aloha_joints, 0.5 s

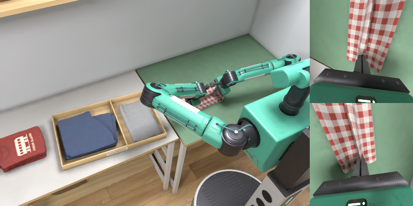R joints 71 34 -92 111 47 -80 -8, 572 -100 825, 40 0 -92, 92 0 40, 2. L joints 94 31 -120 113 56 -62 5, 568 115 826, 39 -1 -92, -92 1 -39, 2. Torso joints 617. Base. Camera -338 843 2166, 57 -31 -76, -45 -89 3
[1.645, 0.534, -2.101, 1.964, 0.975, -1.080, 0.083, 0.02, 1.239, 0.589, -1.610, 1.937, 0.823, -1.396, -0.137, 0.02, 0.617, 0.000, 0.000, 0.000]

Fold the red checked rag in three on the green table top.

[1.602, 0.537, -2.119, 2.000, 0.861, -1.091, 0.157, 0.01, 1.212, 0.591, -1.651, 1.967, 0.738, -1.388, -0.073, 0.02, 0.618, 0.000, 0.000, 0.000]
